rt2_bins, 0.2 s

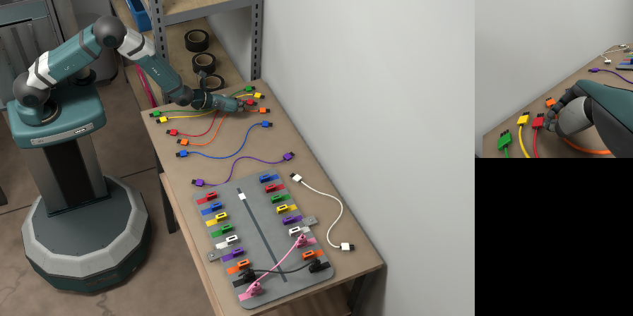R 175 687 39, -41 73 -54, 87 49 0, 0, tips 15 37 124, 16 57 126, 6 43 74. Base. Camera 1520 126 1434, -60 24 -76, 38 93 0

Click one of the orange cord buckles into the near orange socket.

0 128 133 117 128 128 130 255 128 128 128 128 128 128 128 128 128 128 128 128
